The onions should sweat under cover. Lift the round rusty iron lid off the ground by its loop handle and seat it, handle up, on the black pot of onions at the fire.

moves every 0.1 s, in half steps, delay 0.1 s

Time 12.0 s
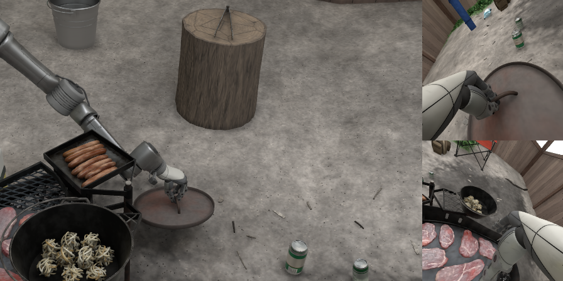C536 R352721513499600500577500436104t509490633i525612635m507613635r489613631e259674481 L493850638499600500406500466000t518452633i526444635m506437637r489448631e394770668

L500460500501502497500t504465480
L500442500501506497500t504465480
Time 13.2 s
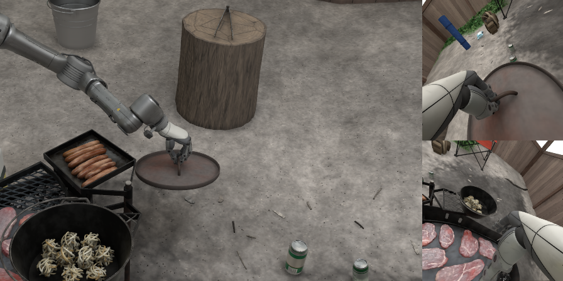C536 R352721513499600500577501436104t509490633i525612635m507613635r489613631e259674481 L493804639502600500401502489000t518452633i526444635m506437637r489448631e398759693

L501366502499516498500t504465480e524444528
L501368502499516498500t504465480e524444524
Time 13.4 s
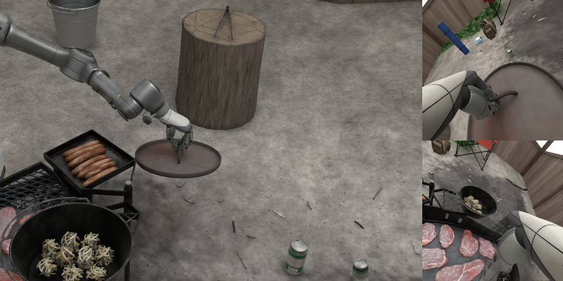C536 R352721513499600500577500436104t509490633i525612635m507613635r489613631e259674481 L493792639502600500400502495000t518452633i526444635m506437637r489448631e400754697

L501366502497516499500t504465480e522442523
L500366504497516499500t504465480e522442518
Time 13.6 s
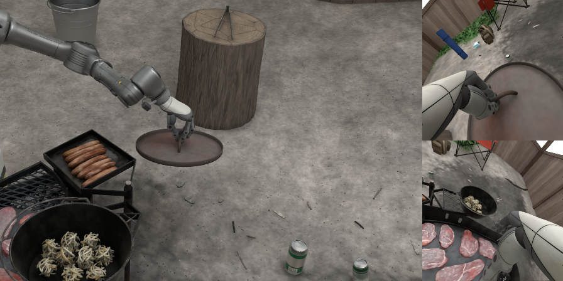C536 R352721513499600500577501436104t509490633i525612635m507613635r489613631e259674481 L493780639503600499400503501000t518452633i526444635m506437637r489448631e402749700

L499366503499516498500t504465480e521442512
L499366503499516498500t504465480e522438510
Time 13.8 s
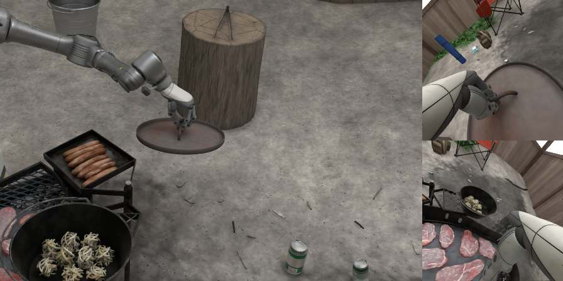C536 R352721513499600500577501436104t509490633i525612635m507613635r489613631e259674481 L493768640503600498400503507000t518452633i526444635m506437637r489448631e404743703

L497366499498516496500t504465480e519440509
L495368494498516496500t504465480e522442499
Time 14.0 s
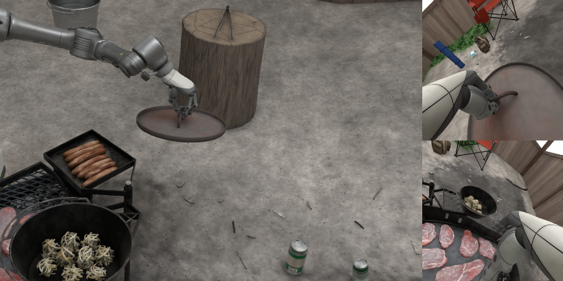C536 R352721513499600500577501436104t509490633i525612635m507613635r489613631e259674481 L493756640503600498401503513000t518452633i526444635m506437637r489448631e406737704

L491370485499518498500t504465480e522444490
L486372471499520498500t504465480e524444480
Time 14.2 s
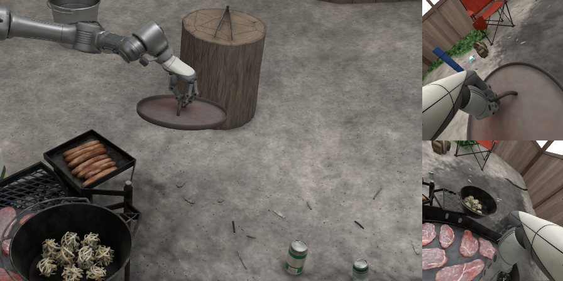C536 R352721513499600500577500436104t509490633i525612635m507613635r489613631e259674481 L493745639504600498402504520000t518452633i526444635m506437637r489448631e408731705

L480378457499520498500t504465480e523448474
L474390444498520496500t504465480e528450460
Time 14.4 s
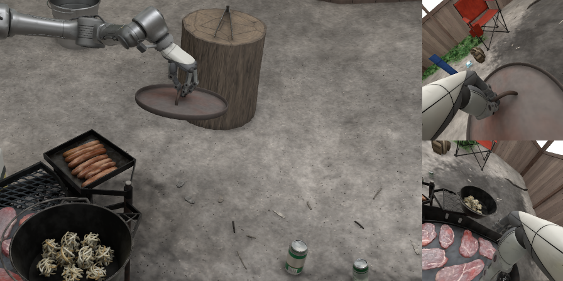C536 R352721513499600500577500436104t509490633i525612635m507613635r489613631e259674481 L492733635504600497404505527000t518452633i526443635m506437637r489449631e411725703

L469404429498520496500t504465480e527460450
L465420415499518498500t504465480
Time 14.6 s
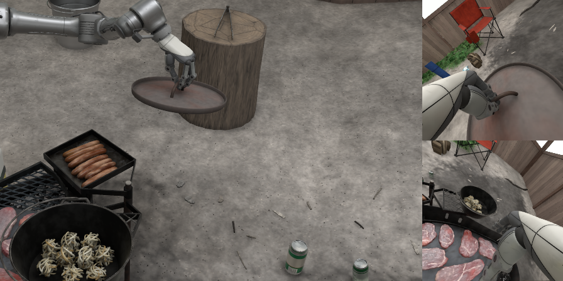C536 R352721513499600500577500436104t509490633i525612635m507613635r489613631e259674481 L489724629505600497406506534000t518452633i526444635m506437637r489448631e413720700

L460436406499518498500t504465480
L459450402498516496500t504465480
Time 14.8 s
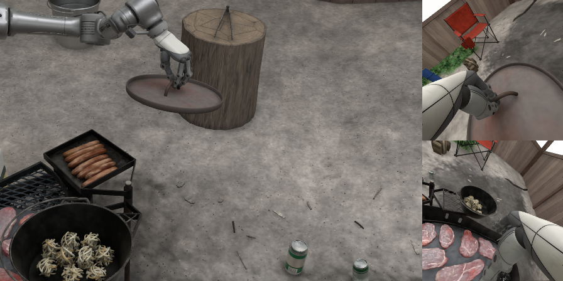C536 R352721513499600500577500436104t509490633i525612635m507613635r489613631e259674481 L485718619504600497409505540000t518452633i526444635m506437637r489448631e416717694

L456462401496514497500t504465480
L455470400496514497500t504465480
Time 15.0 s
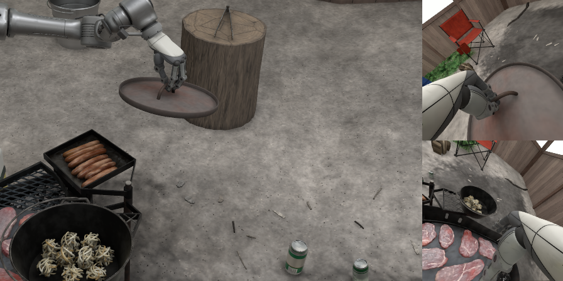C536 R352721513499600500577500436104t509490633i525612635m507613635r489613631e259674481 L480716605505600496412506547000t518452633i526444635m506437637r489448631e419716683

L457474399498514496500t504465480
L457476399499514498500t504465480
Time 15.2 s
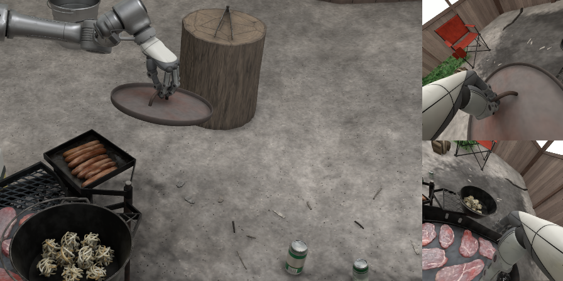C536 R352721513499600500577501436104t509490633i525612635m507613635r489613631e259674481 L477715597505600495414507550000t518452633i526444635m506437637r489448631e420717679

L457478399497514499500t504465480
L454478398496514497500t504465480
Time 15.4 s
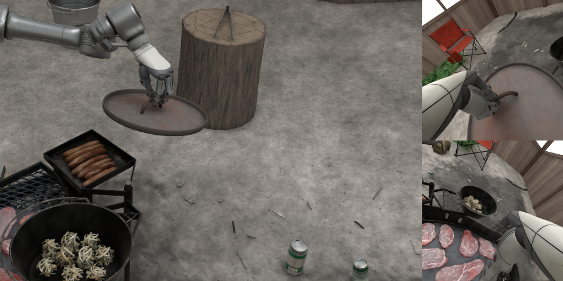C536 R352721513499600500577501436104t509490633i525612635m507613635r489613631e259674481 L473715586505600496417507555000t518452633i526444635m506437637r489448631e421717671

L454478398498514496500t504465480
L455478400498514496500t504465480
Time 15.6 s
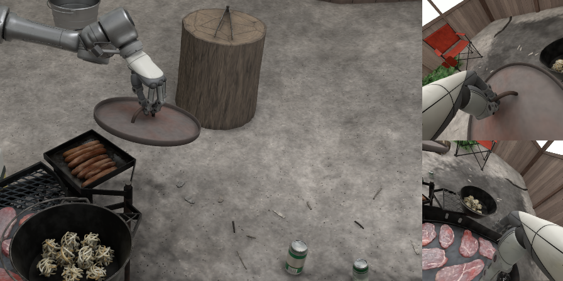C536 R352721513499600500577501436104t509490633i525612635m507613635r489613631e259674481 L469715574505600495420508559000t518452633i526444635m506437637r489448631e421717663

L455478400496512497500t504465480
L458478400496512497500t504465480
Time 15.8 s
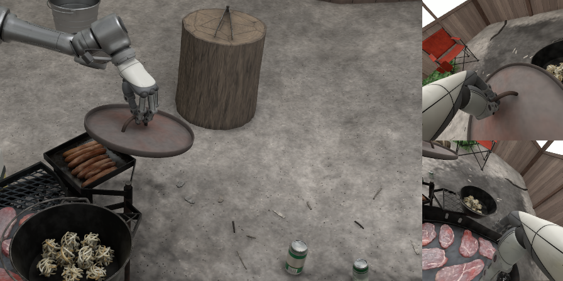C536 R352721513499600500577500436104t509490633i525612635m507613635r489613631e259674481 L465715563506600494423508563000t518452633i526444635m506437637r489448631e420716655

L455476400496514497500t504465480
L455476400498514496500t504465480
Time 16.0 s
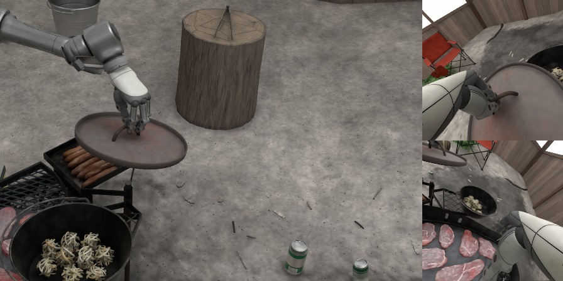C536 R352721513499600500577501436104t509490633i525612635m507613635r489613631e259674481 L461715552506600494426508566000t518452633i526444635m506437637r489448631e419716646

L456478401498514496500t504465480
L458478400496514497500t504465480e476472421
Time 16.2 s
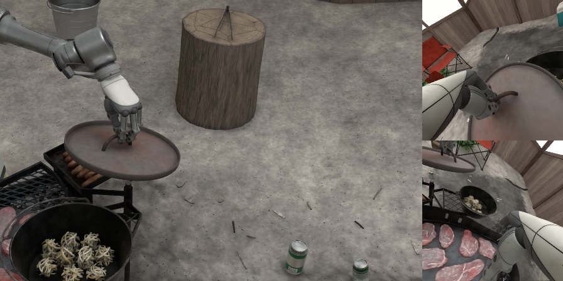C536 R352721513499600500577500436104t509490633i525612635m507613635r489613631e259674481 L456715541506600494429509570000t518452633i526444635m506437637r489448631e418714637

L458478400496514497500t504465480e472468422
L455478400496516497500t504465480
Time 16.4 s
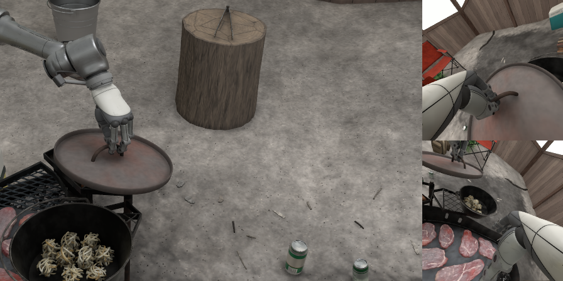C536 R352721513499600500577501436104t509490633i525612635m507613635r489613631e259674481 L453715530506600493433509574000t518452633i526444635m506437637r489448631e415712629

L456482401496516497500t504465480
L458488405496514497500t504465480
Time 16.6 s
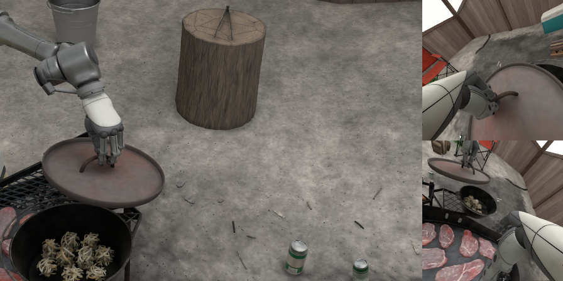C536 R352721513499600500577500436104t509490633i525612635m507613635r489613631e259674481 L448716518506600493438509578000t518452633i526444635m506437637r489448631e412709620

L460490410496510497500t504465480
L464490418496508497500t504465480
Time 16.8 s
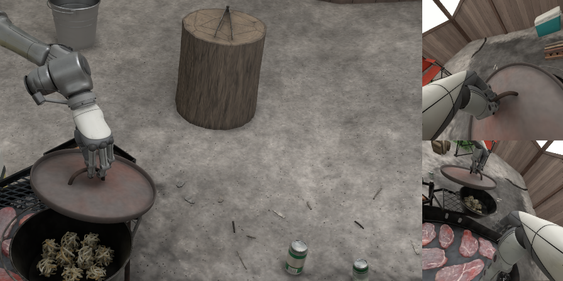C536 R352721513499600500577501436104t509490633i525612635m507613635r489613631e259674481 L444717507505600492442510581000t518452633i526444635m506437637r489448631e407707612

L470490430496506497500t504465480
L473490442496506497500t504465480
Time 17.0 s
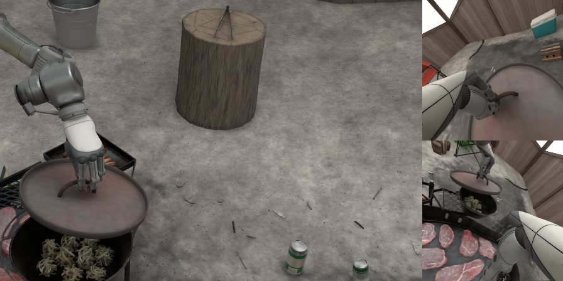C536 R352721512500600500577501436104t509490633i525612635m507613635r489613631e259674481 L441718498505600492444510582000t518452633i526444635m506437637r489448631e402704604

L479490455t504465480
L482488466496504497500t504465480
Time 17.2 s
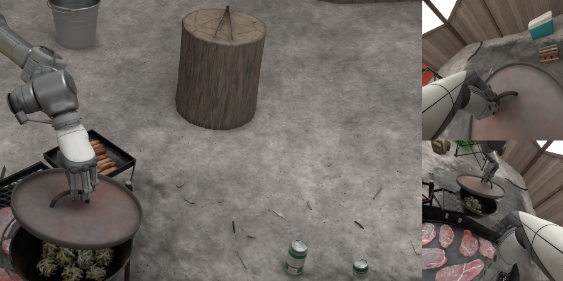C536 R352721512500600500577501436104t509490633i525612635m507613635r489613631e259674481 L438720492506600492446510583000t518452633i526444635m506437637r489448631e397702598

L488484479t504465480
L493482490t504465480
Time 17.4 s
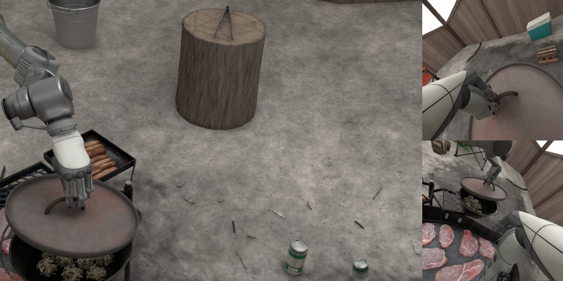C536 R352721512500600500577501436104t509490633i525612635m507613635r489613631e259674481 L437721488506599491447510584000t518452633i526444635m506437637r489448631e393701594

L495480498t504465480
Lt504465480
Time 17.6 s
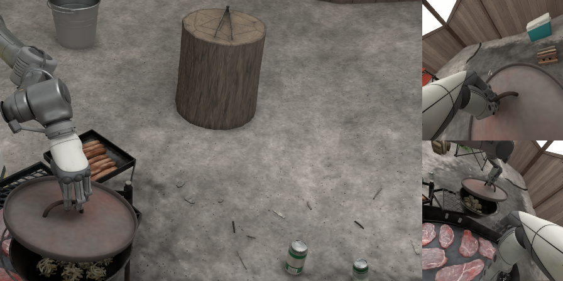C536 R352721512500600500577501436104t509490633i525612635m507613635r489613631e259674481 L436721486506599491447511584000t518452633i526444635m506437637r489448631e392700593

Lt504465480
Lt504465480
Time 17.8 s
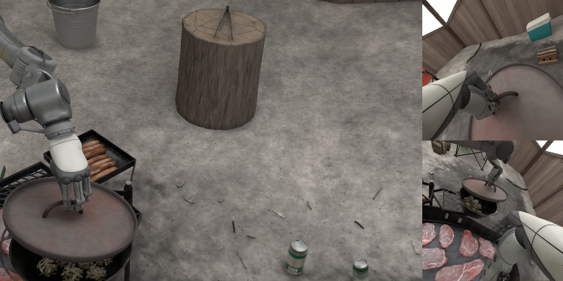C536 R352721513500600500577501436104t509490633i525612635m507613635r489613631e259674481 L436721486506599491447511584000t518452633i526444635m506437637r489448631e391700592

Lt504465480
Lt504465480
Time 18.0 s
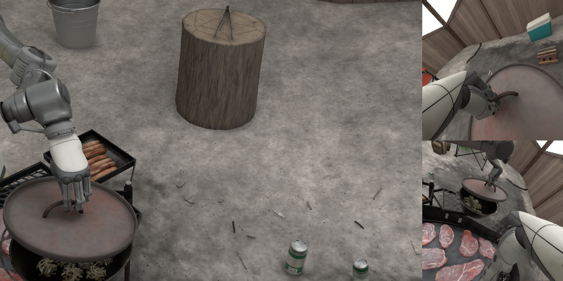C536 R352721512500600500577501436104t509490633i525612635m507613635r489613631e259674481 L436721486506599491447511584000t518452633i526444635m506437637r489448631e391700592

L497488508t504465480
L497502512t504465480
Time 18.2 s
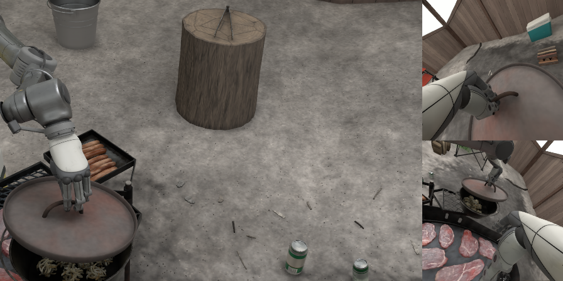C536 R352721512500600500577500436104t509490633i525612635m507613635r489613631e259674481 L436722487506599491447511584000t518452633i526444635m506437637r489448631e392701593

L497516512t504465480
L496524511t504465480
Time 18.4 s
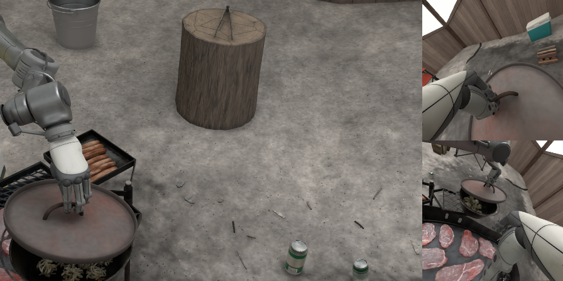C536 R352721512500600500577500436104t509490633i525612635m507613635r489613631e259674481 L436724487506599491447511584000t518452633i526444635m506437637r489448631e392702594

L494522505t504465480
L491520500t504465480
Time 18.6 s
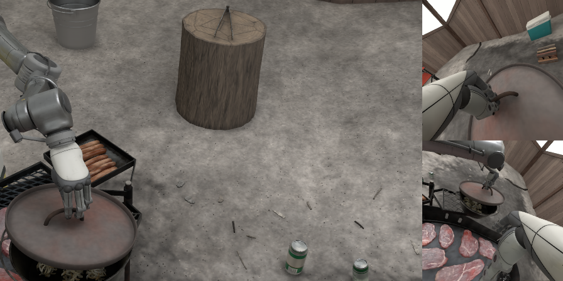C536 R352721512500600500577501436104t509490633i525612635m507613635r489613631e259674481 L436730488506599491447511584000t518453633i526444635m506437637r489448631e393706595

L488516497498502501500t504465480
L488514497t504465480
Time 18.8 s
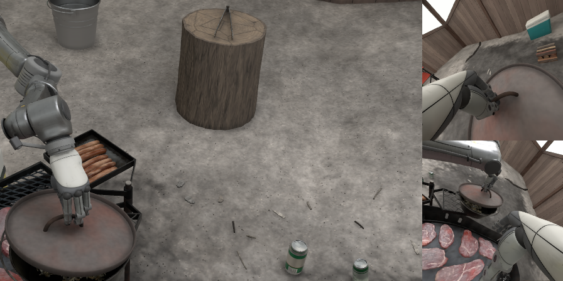C536 R352721512500600500577501436104t509490633i525612635m507613635r489613631e259674481 L435734487506599491447511584000t518452633i526443635m506437637r489449631e393709595

L490510498t504465480
L488508499t504465480e496502495
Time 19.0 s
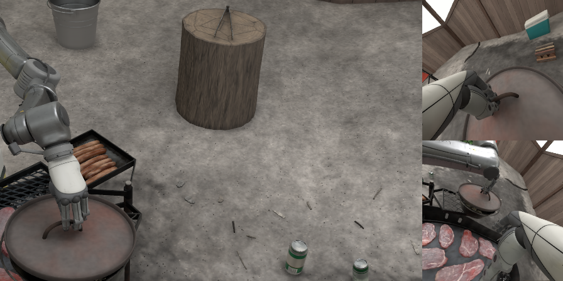C536 R352721512500600500577500436104t509490633i525612635m507613635r489613631e259674481 L434737486506599491447511584000t518453633i526443636m506438637r489451630e393711595

L491506500t504465480
L495502503t505465480
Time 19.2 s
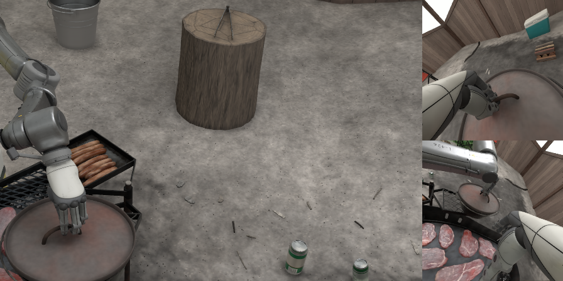C536 R352721513500600500577500436104t509490633i525612635m507613635r489613631e259673481 L434740486507599491447511584000t518453633i526443636m506438637r489452629e392712595

L495494503t505464479
L497490504t505465480
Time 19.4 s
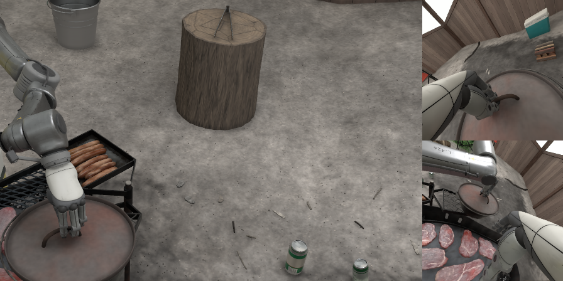C536 R352721513500600500577500436104t509490633i525612635m507613635r489613631e259673481 L433741486507599491447511584000t518453633i526443636m506438636r489453629e392713595

Lt505465480
Lt505465480
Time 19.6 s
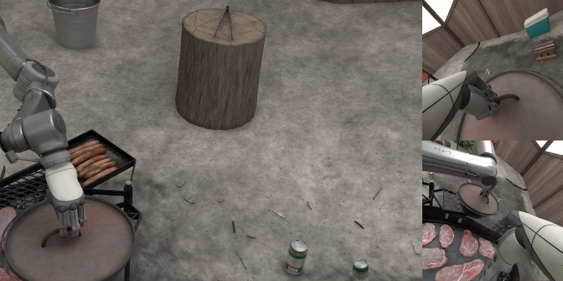C536 R352721513500600500577500436104t509490633i525612635m507613635r489613631e259673481 L433741485507599491447511584000t518453633i526443636m506438636r489453629e392713595

Lt505465480
L501490502t505465480
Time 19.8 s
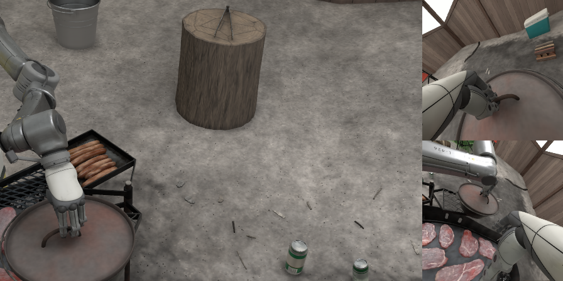C536 R352721513500600500577500436104t509490633i525612635m507613635r489613631e259673481 L433741485507599491447511584000t518453633i526443636m506438636r489453628e392713594

L504490500t505465480
L505490502t505464480
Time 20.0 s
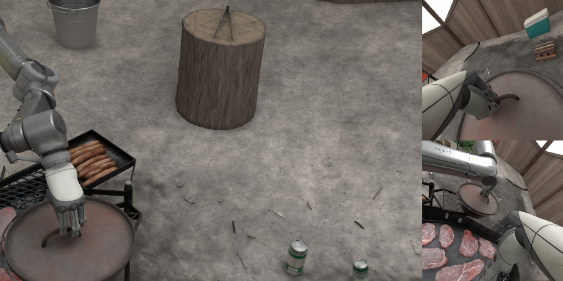C536 R352721513500600500577500436104t509490633i525612635m507613635r489613631e259673481 L433741485507599491447511584000t518453633i526443636m506438636r489453628e392713594

L504506503t504467482i495521490m499512494
Lt501485493i497510496m500506497r500498501
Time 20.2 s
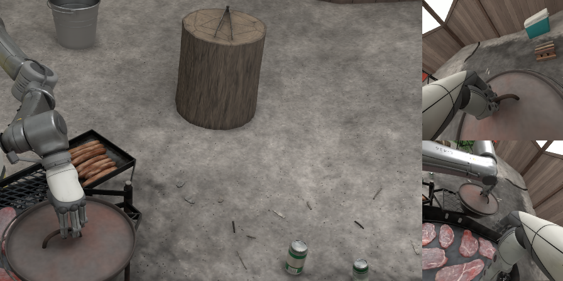C536 R352721513500600500577500436104t509490633i525612635m507613635r489613631e259673481 L434741485507599491448511584000t518453633i526443636m506439636r489453628e391712594

Lt500501500i501500500m501500500r500499500
Li501500500m500499500
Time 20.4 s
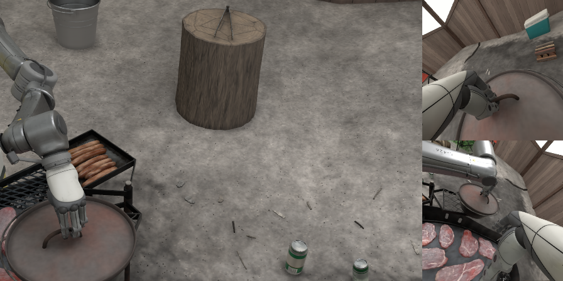C536 R352720513500600500577500436104t509490633i525612635m507613635r489613631e259673481 L434741485507599491448512584000t518454633i525442636m506438636r489454628e391713594

Lt500501500i501499500r500497501
Lm500499500
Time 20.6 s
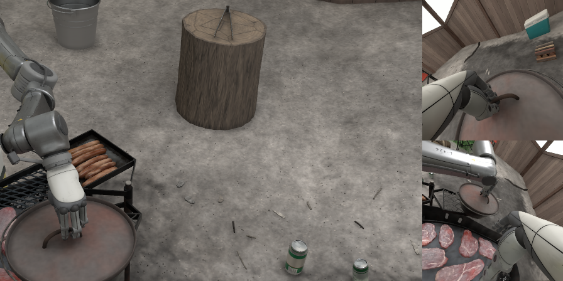C536 R352721513500600500577500436104t509490633i525612635m507613635r489613631e259674481 L434742485507599490447512584000t518455634i526441636m506437636r489455627e391713594

Lt500502500i500498500m500498500r500495502
L499500503500500500500t499506500i500494499m500495499r500490503
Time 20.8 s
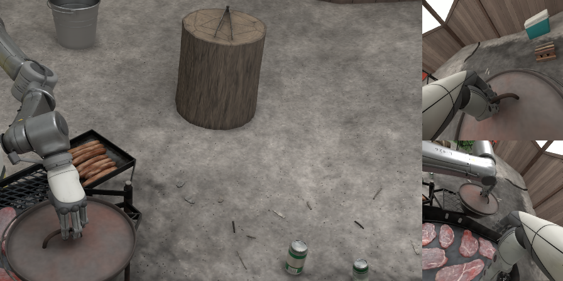C536 R352721513500600500577500436104t509490633i525612635m507613635r489613631e259674481 L434742485506599490447511584000t518455633i526441636m506437636r489454627e391713594

Lt498510500i499491499m500493499r500476505
Lt498512501i499490500m500491500r500468505
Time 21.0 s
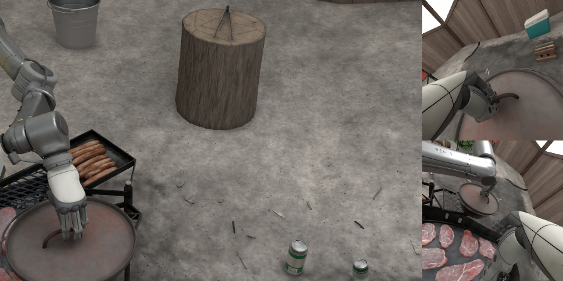C536 R352721513500600500577500436104t509490633i525612635m507613635r489613631e259674481 L434742485506599491447511584007t517459633i526437635m506434636r489453626e391713594

Lt498509501i499493500m500494500r500468505
Lm500498499r500479503
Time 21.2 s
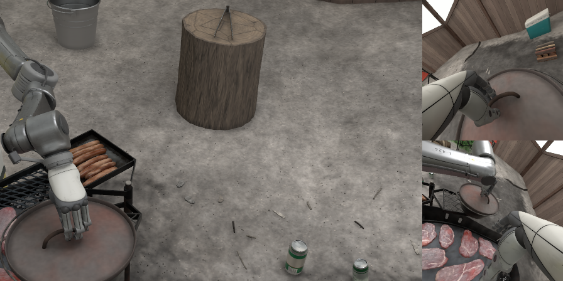C536 R352720513500600500577500436104t509490633i525612635m507613635r489613631e259674481 L434742485506599490447511584021t516466634i525430635m506428636r489430630e392713594

L499496503m500501500r500500501
Lt500501500r500507500
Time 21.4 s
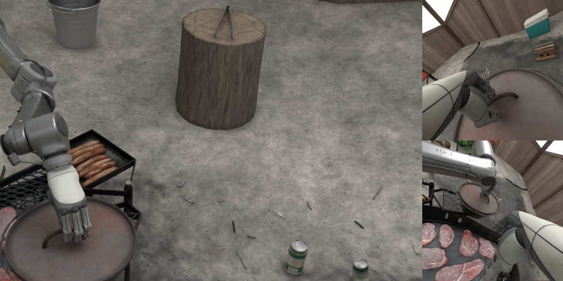C536 R352721512500600500577500436104t509490633i525612635m507613635r489613631e259674481 L434742485506599491447511584025t515469634i525429635m506427635r489420631e391713594

Lt500501500m500501500r500507500
L499490503t499504500i500496501m500497500r499500500
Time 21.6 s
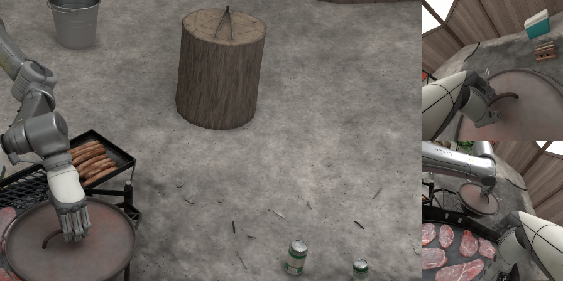C536 R352721513500600500577500436104t509490633i525612635m507613635r489613631e259674481 L434742485506599491447511584025t515470634i525429635m506428636r489426631e391713594

L499480503t499507500i500493500m500493500r500494500
L500464504t498510500i500491500m500491500r500491500
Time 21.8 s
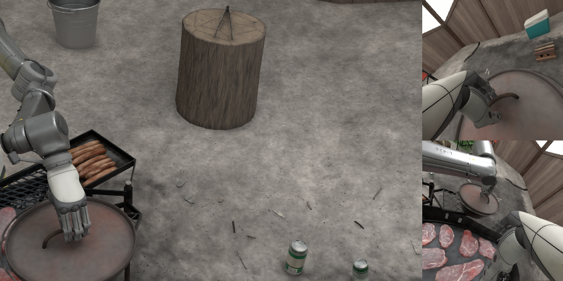C536 R352721513500600500577500436104t509490633i525612635m507613635r489613631e259674481 L434741485506599490447511584030t515472634i525426636m506426636r488425631e391713594

L500452504t498511500i500490500m500490500r500490500
L496436506t498511500i500489500m500490500r500490500
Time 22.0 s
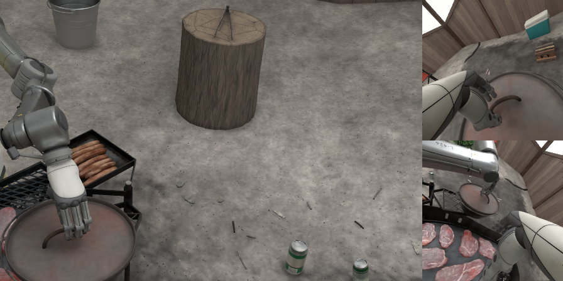C536 R352721513500600500577500436104t509490633i525612635m507613635r489613631e259674481 L434737485506599491447511584042t514478634i525420635m506420636r489419631e391711594

L493424512t498511500i500489500m500489500r500490500
L486422526t498510500i500489500m500489500r500489500
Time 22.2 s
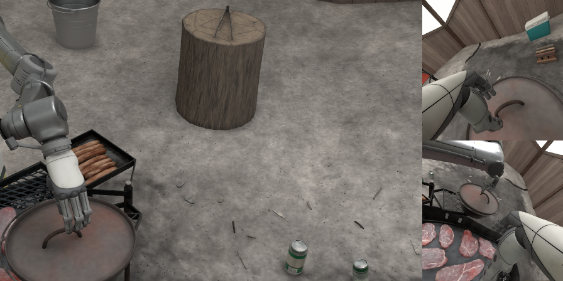C536 R352721513500600500577500436104t509490633i525612635m507613635r489613631e259674481 L434730486506599490447511584057t513486635i525413636m506413636r489412632e392707593

L478426537t499507499
L476436544
